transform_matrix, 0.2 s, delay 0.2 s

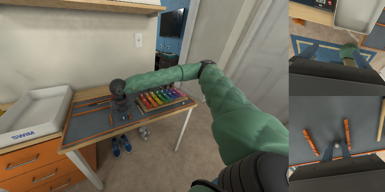R 573 -86 784, 0 0 -100, 0 -100 0, 26. L 590 485 1071, 0 0 -100, 0 -100 0, 110. Base. Head -24 34. Camera 141 -33 1225, 76 -34 -56, -40 -92 1
right matrix: 1.000 0.003 0.002 0.573 0.003 -1.000 -0.004 -0.086 0.002 0.004 -1.000 0.784; gripper: 0.026
left matrix: 1.000 0.000 -0.002 0.590 0.000 -1.000 -0.001 0.485 -0.002 0.001 -1.000 1.071; gripper: 0.110
base: 0.000 0.000 0.000
head: -0.414 0.590

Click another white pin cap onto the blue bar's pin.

right matrix: 1.000 0.003 0.002 0.574 0.003 -1.000 -0.005 -0.086 0.001 0.005 -1.000 0.783; gripper: 0.000
left matrix: 1.000 0.000 -0.001 0.590 0.000 -1.000 0.000 0.485 -0.001 0.000 -1.000 1.071
